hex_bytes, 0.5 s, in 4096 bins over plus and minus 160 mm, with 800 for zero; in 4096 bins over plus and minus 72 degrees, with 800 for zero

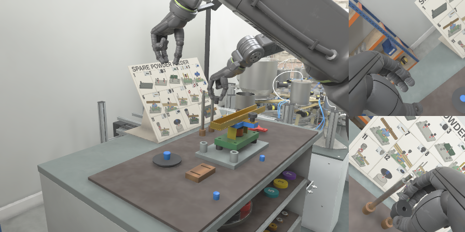R 152 236 1019, -5 100 4, -77 -6 63, 19, tips 13 25 104, 19 57 105, 4 55 105, -8 35 48, -18 34 44. L -11 76 746, 0 100 0, 75 0 -66, 25, tips 13 -21 105, 20 -58 105, 5 -58 105, -8 -34 56, -18 -33 50. Base. Camera 397, 0 29 96, 100 0 0

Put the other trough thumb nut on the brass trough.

88E75878080581B5ABF2C8008008008008008008008008008008008008008008008047FE801800800800B05800800800800800800800800800800800800800800800800800800
